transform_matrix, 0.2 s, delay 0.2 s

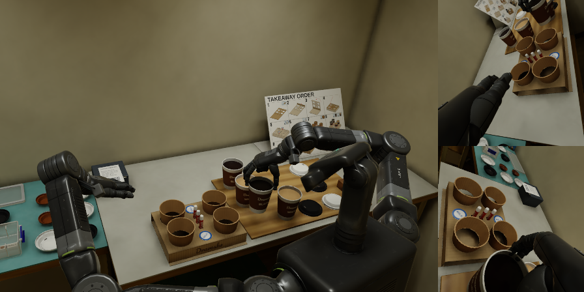R 449 -108 180, 0 0 -100, 72 69 0, 76, tips 15 2 125, 24 93 125, 6 92 125, -10 42 56, -22 42 51. L 501 398 220, 0 0 -100, -43 90 0, 30, tips 56 -104 75, 26 -143 96, 4 -153 102, -18 -145 97, -40 -123 85. Base. Camera -311 611 933, 70 -49 -51, -54 -84 7
right matrix: -0.692 0.722 0.001 0.449 0.722 0.692 -0.003 -0.108 -0.003 -0.001 -1.000 0.180; gripper: 0.076; thumb: 0.015 0.002 0.125; index: 0.024 0.093 0.125; middle: 0.006 0.092 0.125; ring: -0.010 0.042 0.056; little: -0.022 0.042 0.051
left matrix: -0.902 -0.431 0.000 0.501 -0.431 0.902 -0.002 0.398 0.001 -0.002 -1.000 0.220; gripper: 0.030; thumb: 0.056 -0.104 0.075; index: 0.026 -0.143 0.096; middle: 0.004 -0.153 0.102; ring: -0.018 -0.145 0.097; little: -0.040 -0.123 0.085
base: 0.000 0.000 0.000

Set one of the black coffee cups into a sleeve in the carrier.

right matrix: -0.686 0.728 0.000 0.481 0.728 0.686 -0.003 -0.041 -0.002 -0.002 -1.000 0.224; gripper: 0.061; thumb: 0.016 0.021 0.125; index: 0.023 0.082 0.127; middle: 0.006 0.084 0.125; little: -0.021 0.041 0.052
left matrix: -0.902 -0.431 0.000 0.501 -0.431 0.902 -0.002 0.399 0.001 -0.001 -1.000 0.220; gripper: 0.029; thumb: 0.055 -0.104 0.075
